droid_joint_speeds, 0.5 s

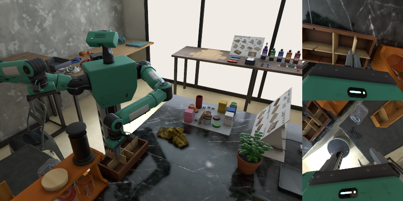R joints 6 114 21 117 -55 102 -146, 384 -429 355, 0 0 -100, 0 -100 0, 110. L joints 92 -8 -93 68 -87 87 -76, 582 -177 89, 0 0 -100, 49 -87 0, 3. Torso joints 667. Base. Camera 1383 -400 863, -77 41 -49, 49 87 -3

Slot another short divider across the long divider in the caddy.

[0.00, 0.00, 0.00, 0.00, 0.00, 0.00, 0.00, 0.00, -0.08, -0.01, -0.06, -0.01, -0.05, -0.08, 0.00, 1.00, 0.000, 0.000, 0.000, 0.000]
